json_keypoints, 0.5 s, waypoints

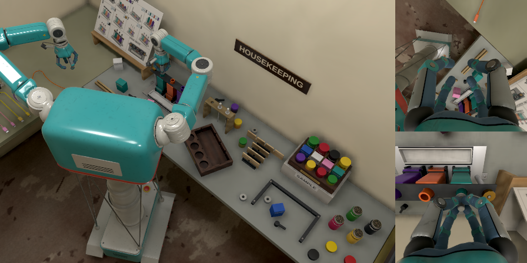R 532 -89 168, 2 -1 -100, 97 26 2, 4, tips 0 -9 123, 9 0 123, 0 9 123, -9 0 123. L 369 321 271, -1 -1 -100, 60 80 -1, 35, tips 0 24 123, 24 0 123, 0 -24 123, -24 0 123. Base. Camera -728 -468 1545, 55 8 -83, 19 -98 4
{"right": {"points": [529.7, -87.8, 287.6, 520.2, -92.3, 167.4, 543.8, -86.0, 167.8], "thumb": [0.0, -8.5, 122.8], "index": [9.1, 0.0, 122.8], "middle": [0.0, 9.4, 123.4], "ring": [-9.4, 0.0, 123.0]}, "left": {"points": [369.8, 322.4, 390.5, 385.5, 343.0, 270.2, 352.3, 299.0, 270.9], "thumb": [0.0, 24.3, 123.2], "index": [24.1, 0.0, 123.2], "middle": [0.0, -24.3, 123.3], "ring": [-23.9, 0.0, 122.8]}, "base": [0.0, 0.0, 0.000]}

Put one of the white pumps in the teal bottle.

{"right": {"points": [530.1, -88.1, 287.2, 517.6, -93.4, 167.0, 546.7, -85.7, 167.4], "thumb": [0.0, -12.1, 122.6], "index": [12.5, 0.0, 122.6], "middle": [0.0, 13.0, 123.3], "ring": [-12.9, 0.0, 122.9]}, "left": {"points": [370.3, 322.5, 390.4, 385.9, 342.9, 270.0, 352.9, 299.2, 270.8], "thumb": [0.0, 24.4, 123.2], "index": [24.2, 0.0, 123.2], "middle": [0.0, -24.4, 123.2], "ring": [-24.0, 0.0, 122.8]}, "base": [-0.2, 0.0, 0.000]}
